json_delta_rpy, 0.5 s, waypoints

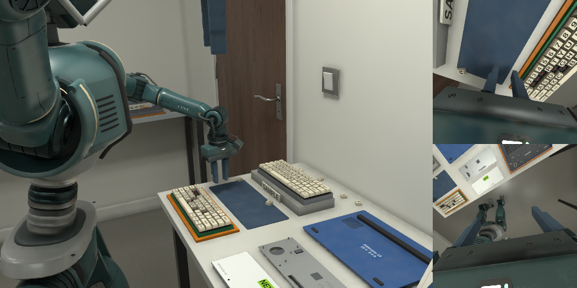R 330 -254 552, 0 0 -100, 0 -100 0, 110. L 382 394 58, 0 0 -100, -88 -47 1, 28. Base. Camera 275 -852 599, 8 94 -32, 99 -10 -6

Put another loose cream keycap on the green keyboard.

{"right": {"position": {"x": 0.0, "y": -0.1, "z": -0.4}}, "left": {"position": {"x": 72.0, "y": 86.3, "z": -24.5}, "rotation": {"roll": 0.4, "pitch": -0.2, "yaw": 12.2}}, "base": {"forward": -0.2, "left": -0.2, "turn_left": 0.0}}
